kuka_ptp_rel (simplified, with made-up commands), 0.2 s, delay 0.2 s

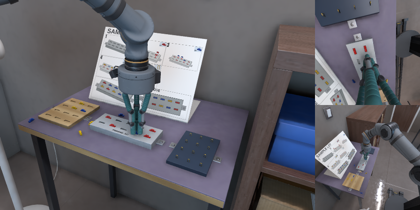R joints 8 23 62 68 -16 58 12, 617 -272 33, 0 0 -100, -86 -51 0, 8. Torso joints 772. Base. Camera 88 -580 441, 81 37 -46, 43 -90 4

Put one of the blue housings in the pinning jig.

PTP_REL {A1 0.00, A2 0.02, A3 -0.03, A4 0.05, A5 0.01, A6 -0.01, A7 0.01}
GRIP(14.7)
